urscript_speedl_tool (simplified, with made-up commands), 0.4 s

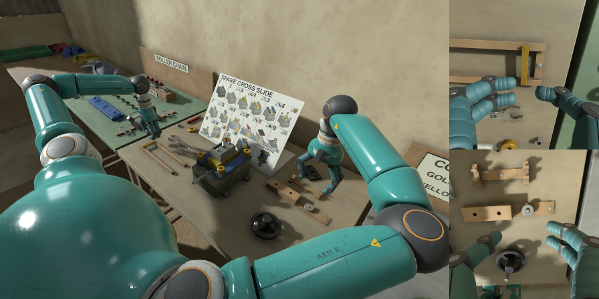R 276 479 480, 0 100 0, 72 0 -70, 62, tips 0 -40 146, 12 39 147, -12 39 147. L -312 566 829, 0 100 0, -72 0 70, 23, tips 0 22 129, 12 -18 130, -12 -17 130. Base. Camera 1453, 1 61 79, 100 -2 0

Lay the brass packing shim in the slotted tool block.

right: speedl(in_tool([0.000, 0.000, 0.000, 0.00, 0.00, 0.00]), a=5)
right: rq_move(130)
right: set_thumb([0.000, 0.000, 0.000])
right: set_index([0.000, 0.000, 0.000])
right: set_middle([0.000, 0.000, 0.000])
left: speedl(in_tool([0.009, -0.001, 0.058, 0.00, 0.00, -0.02]), a=5)
left: rq_move(213)
left: set_thumb([0.000, -0.005, 0.002])
left: set_index([0.000, -0.005, 0.004])
left: set_middle([0.000, -0.005, 0.004])
set_base([0.000, 0.000, 0.000])
